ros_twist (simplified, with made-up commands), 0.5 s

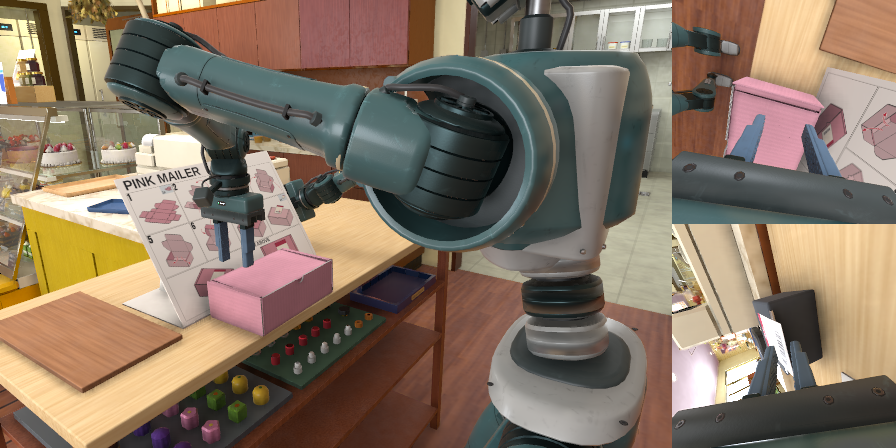R 753 -320 82, 91 0 -41, -41 0 -91, 18. L 494 82 127, 1 0 -100, 100 4 1, 47. Base. Camera -103 640 430, 53 -79 -29, -83 -55 -2

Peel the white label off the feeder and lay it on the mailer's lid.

right_twist: {linear: {x: 0.018, y: 0.001, z: 0.000}, angular: {x: 0.00, y: 0.01, z: 0.00}}
right_gripper: {position: 0.000}
left_twist: {linear: {x: 0.000, y: 0.000, z: 0.000}, angular: {x: 0.00, y: 0.00, z: 0.00}}
left_gripper: {position: 0.047}
cmd_vel: {linear: {x: 0.000, y: 0.000}, angular: {z: 0.000}}
